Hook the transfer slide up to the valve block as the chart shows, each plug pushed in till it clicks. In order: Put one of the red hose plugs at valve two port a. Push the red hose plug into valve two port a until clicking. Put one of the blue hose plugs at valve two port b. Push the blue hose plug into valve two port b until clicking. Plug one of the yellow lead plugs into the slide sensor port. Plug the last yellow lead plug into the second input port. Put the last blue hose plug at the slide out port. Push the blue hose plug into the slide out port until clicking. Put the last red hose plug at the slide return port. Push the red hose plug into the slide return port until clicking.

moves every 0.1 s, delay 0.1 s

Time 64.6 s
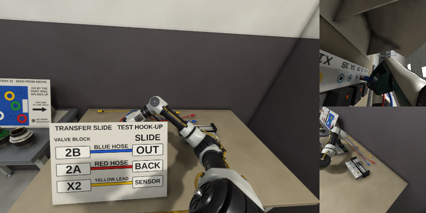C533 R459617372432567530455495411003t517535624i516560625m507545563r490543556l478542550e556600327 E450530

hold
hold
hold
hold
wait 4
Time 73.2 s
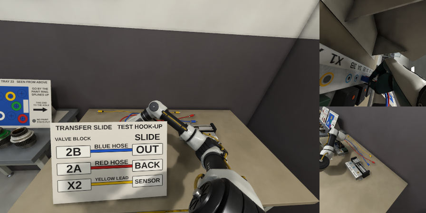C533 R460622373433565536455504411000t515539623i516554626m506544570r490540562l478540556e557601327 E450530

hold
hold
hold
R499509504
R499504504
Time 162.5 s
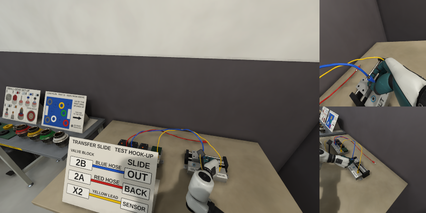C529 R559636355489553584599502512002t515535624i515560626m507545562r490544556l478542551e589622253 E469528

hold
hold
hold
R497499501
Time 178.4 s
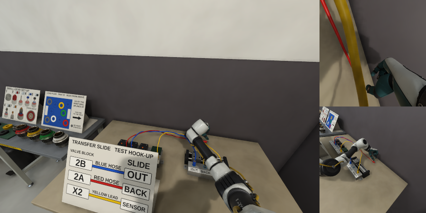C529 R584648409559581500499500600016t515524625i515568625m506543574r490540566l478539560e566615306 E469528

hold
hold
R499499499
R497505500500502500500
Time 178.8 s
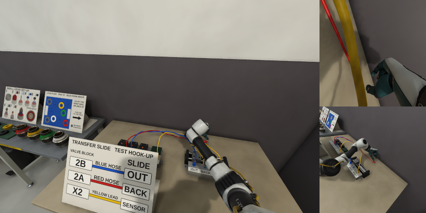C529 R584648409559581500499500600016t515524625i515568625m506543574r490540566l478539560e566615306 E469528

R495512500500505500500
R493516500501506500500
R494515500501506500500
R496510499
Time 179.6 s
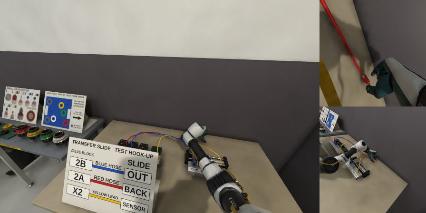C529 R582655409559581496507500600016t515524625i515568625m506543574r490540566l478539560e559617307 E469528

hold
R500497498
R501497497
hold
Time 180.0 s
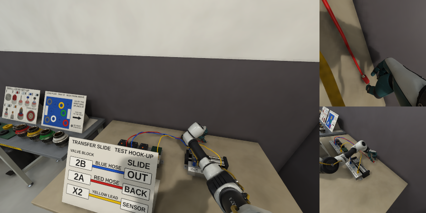C529 R582655409559581496507500600016t515524625i515568625m506543574r490540566l478539560e560617307 E469528

hold
hold
R498502500500501500500t500499500i500501500
R496506500500503500500
R495509500499504500500i500501500
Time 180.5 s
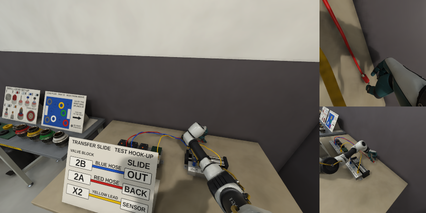C529 R582656409558581495508500600017t515524625i515569625m506543574r490540566l478539560e558617308 E469528

R495508500499503500500t501503500i500499500
R496506500500502500500t501502500
R497504500
R499501499
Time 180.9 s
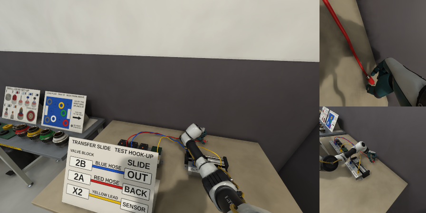C529 R581660410558581492512501599015t515526625i515568625m506543574r490540566l478539560e555617309 E469528

hold
hold
Rt500505500i500495500
hold
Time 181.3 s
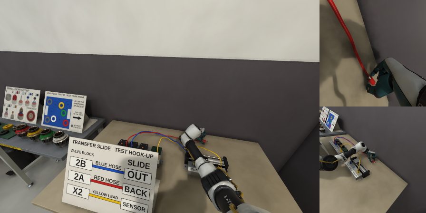C529 R580660410558581493512500599015t515526625i515568625m506543574r490540566l478539560e554617309 E469528

Rt500506500i500494500
Rt501505500i501494500
Rt501505500i501494500
Rt500505500i501493500
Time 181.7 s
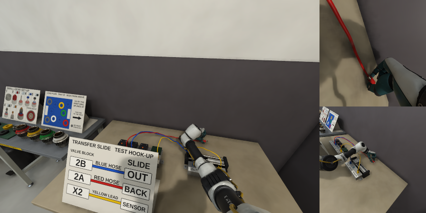C529 R580660410558581493512500599007t515532625i515564626m506543574r490540566l478539560e554617309 E469528

Rt500501500i501492500
Rt501508497i502489496m500500499r500500499l501500499
Rt502517494i503482493m500500497r500500497l501500497
Rt503525490i505477489
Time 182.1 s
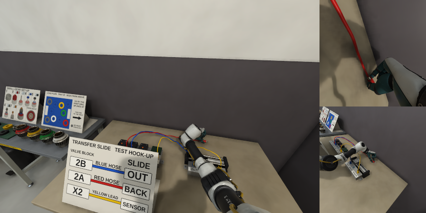C529 R580660410558581493512500599003t515533625i516559626m506543574r490540566l479539559e554617309 E469528

R500498498m500500497r500500497l501500497
R500493498m500500497r500500497l501501497
R500487498m500500497r500500497
R500479499t502517495i503483494m500500497r500500497l500500498
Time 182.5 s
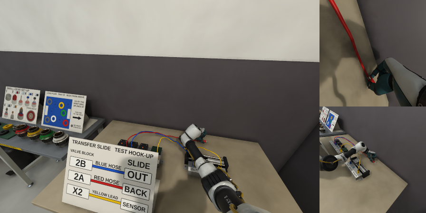C529 R580659410558581493512500599002t515535624i516559626m506544570r490540561l479540555e555617309 E469528

R500477499t501511497i502489497m500500497r500500497l500500498
R499483499m500500497l500500498
Ri502488496m500500497r500501498l500501498
Rm500500497
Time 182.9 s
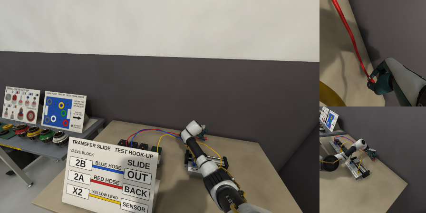C529 R580653410558581493512500599003t515534625i516560626m507544566r490540559l479540553e556616309 E469528

hold
Rt501512496m500501498r499501499l500501499
hold
hold
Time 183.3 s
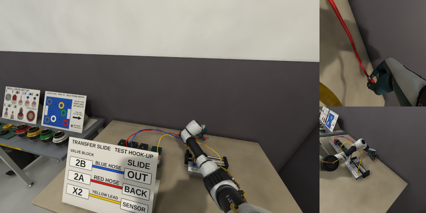C529 R580653410558581493512500599003t515534625i516560626m507544563r490541557l478541551e556616309 E469528

Rr500502499
hold
hold
hold
R502482498500495501500t502516495i503485495
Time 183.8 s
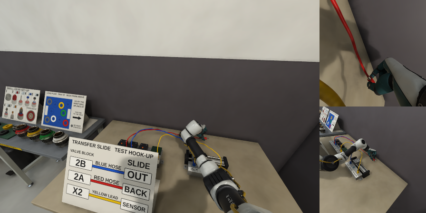C529 R580653410558581493512500599003t515534624i516560626m507545563r490543556l478541551e556616310 E469528

R503466498501491501500t502517494i503484494
R503450497502490501500t502519493i503482493
R500446494503492503500t502517495i502483494
R497442491505498505500t502520493i502480492
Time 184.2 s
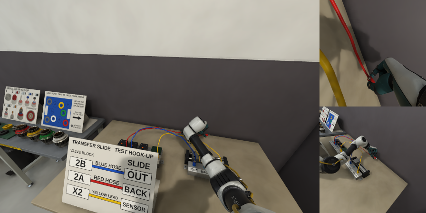C529 R581643410558582499503499600003t515535624i517560626m507545563r490543556l478541551e564615308 E469528

R495445487507504507500t503523491i503477490
R495454486509510508500t504526489i504474488
R496464485509514509500t504529487i506471486
R496473486510516509500t504532485i506468484
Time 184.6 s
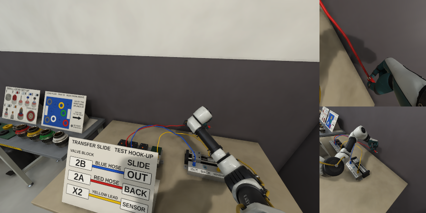C529 R579621406550586506509488599002t515535624i516559626m507545563r490543556l478541551e576608307 E469528

R496476486510516508500t504530486i506470485
R496480486510516507500t503526489i505474488l500501500
R496482486510516507500t503522491i504477490
R496485487511516507500t502516495i503483494
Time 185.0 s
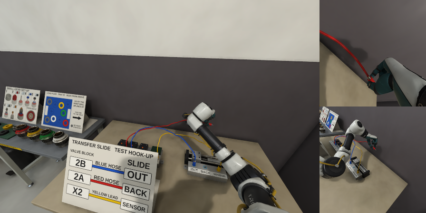C529 R577613400542591508531477592002t515535624i516559626m507545563r490543556l478542551e579606306 E469528

R496486487512515507500
R497488487512514507500
R497488486512514506500t502517494
R496489486513514506500
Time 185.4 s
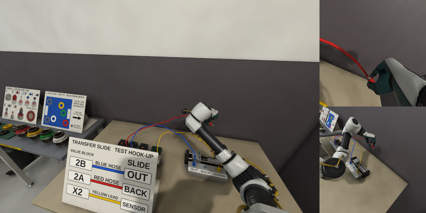C529 R576608396535592516551467579003t515534625i516559626m507545563r490543556l478542551e581606304 E469528

R495491486514514506500
R495492486514513506500
R495494485514512506500
R494494484515511505500
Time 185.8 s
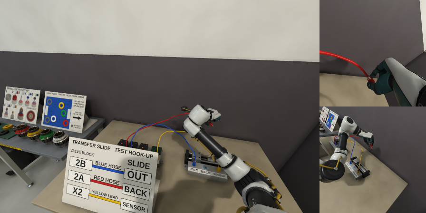C529 R574605391531591527568458561003t515535625i516560626m507545563r490543556l478542551e581608302 E469528

R494496483516511505500
R494497482516511506500
R494498481517510506500t503518493i503482493
R493498480517509506500t503517494i502483494
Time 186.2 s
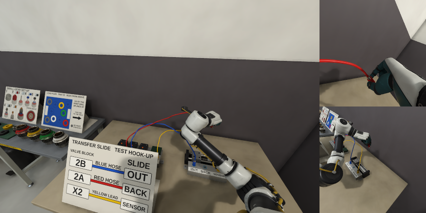C529 R572604385530586542579453540003t515535625i516560626m507545563r490543556l478542551e582612297 E469528

R493499479517508506500
R493501478517507506500
R493502477517507507500
R494503476517507508500t502518494i503482493
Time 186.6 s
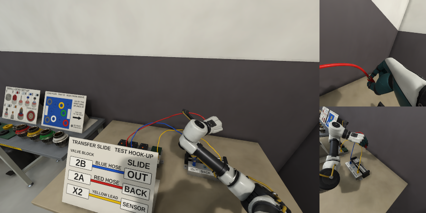C529 R570604378528576559586452520003t515535624i515560626m507545563r490543556l478542551e583616291 E469528

R494504474517506508500
R495506473517506509500t503516495i503483494
R496508472516506510500t503517494i503484494
R497510472515506512500
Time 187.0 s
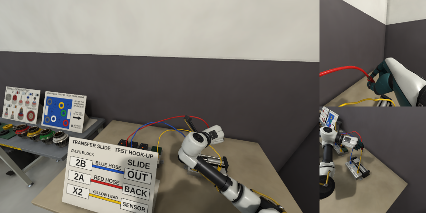C529 R568606368526564573592460502003t515534625i516559626m507545563r490543556l478542551e585620282 E469528

R498513471514506513500
R500518472513506514500
R501523472511507515500
R502529474508508516500
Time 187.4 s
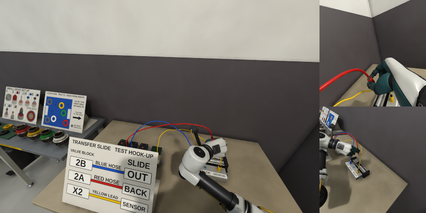C529 R568612358522553582597478489003t515534624i516559626m507545563r490543556l478542551e587622270 E469528

R503535476505508517500
R504539480503507514500
R503538485502506510500t503519493i502482493
R501534490501504506500t503517494i502484494
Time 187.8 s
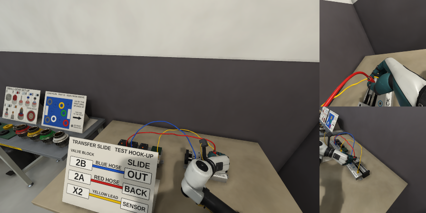C529 R570626349520551584598499478003t515534624i516559626m507545563r490543556l478542551e586625259 E469528

R499526494500502504500
R498514498
Rt504519493i503483493
Rt504517494i503484494
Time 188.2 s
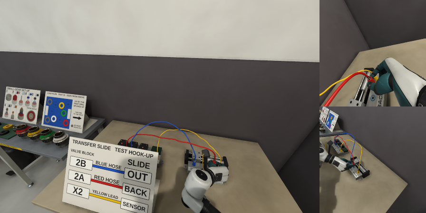C529 R571635347520551584597504475003t515534624i516559626m507545563r490543556l478542551e584627254 E469528

hold
hold
hold
R498499500
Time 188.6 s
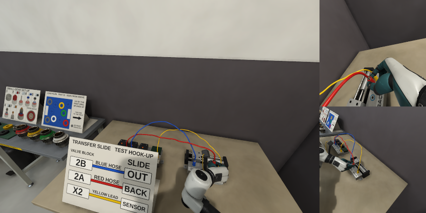C529 R571635347519551584597504475003t515534624i516559626m507545563r490543556l478542551e584627254 E469528

R497499501
hold
R497499501t503519493i502483494
Rt503518494i502484495
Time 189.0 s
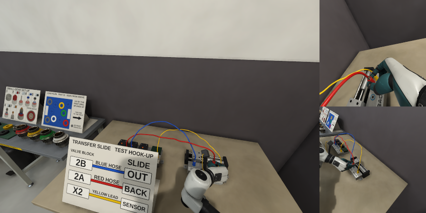C529 R570635347519551584597504475003t516534624i516559626m507545563r490543556l478542551e583627254 E469528

hold
R499499500t503517494
hold
hold
